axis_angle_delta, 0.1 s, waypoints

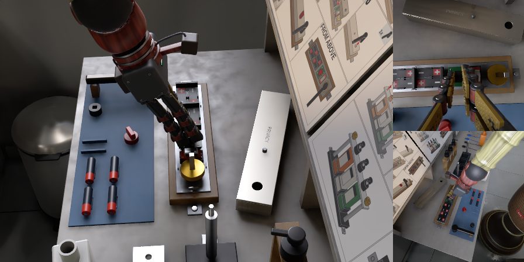R 586 -207 52, 31 -22 -93, -57 -82 0, 13. Camera 219 -725 707, 42 56 -72, 79 -62 -2

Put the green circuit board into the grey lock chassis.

position: 0.0 0.0 -0.1; rotation: -0.95 -0.10 -0.30 0.2; gripper: 2.0
